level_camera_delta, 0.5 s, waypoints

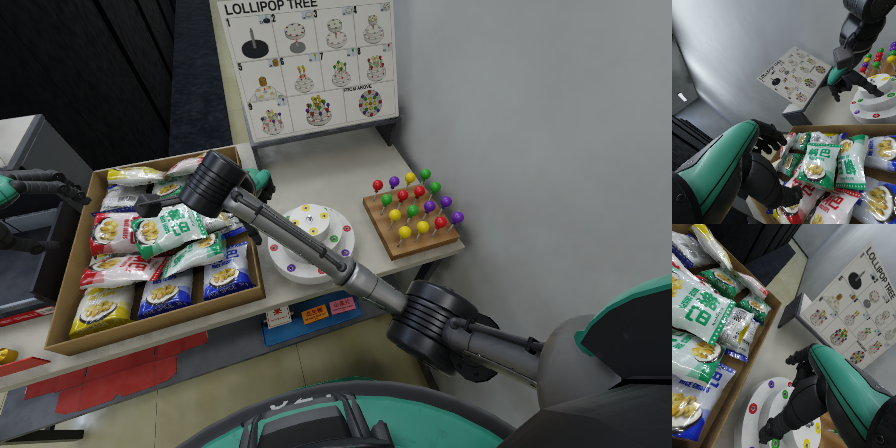R -155 432 341, 13 99 4, -21 -2 98, 69, tips 15 -12 123, 16 102 125, 6 43 74, -10 40 66, -21 39 59. L -411 340 253, 14 92 36, -36 39 -85, 64, tips 15 -7 124, 21 -86 125, 4 -86 125, -12 -87 121, -27 -89 109. Base. Camera 558, 1 80 59, 100 -1 0

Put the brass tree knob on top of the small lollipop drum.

R499500500500500500501t500500500i500504498m500501499r500500500l500500499 L499500500500500500499t501500500i500499500m499500500r500500500 B506617607
